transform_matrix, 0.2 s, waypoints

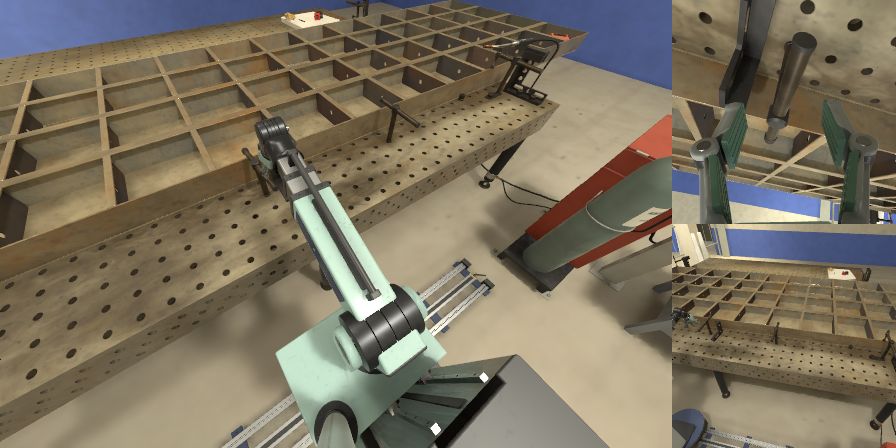R 668 -28 284, 48 -2 -88, -29 94 -18, 60. Base. Camera 16 130 823, 49 -32 -81, -55 -84 0
matrix: -0.826 -0.290 0.483 0.668 -0.339 0.941 -0.015 -0.028 -0.450 -0.176 -0.876 0.284; gripper: 0.060
base: 0.000 0.000 0.000

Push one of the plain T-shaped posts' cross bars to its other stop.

matrix: -0.867 -0.103 0.488 0.680 -0.125 0.992 -0.013 -0.022 -0.483 -0.072 -0.873 0.271
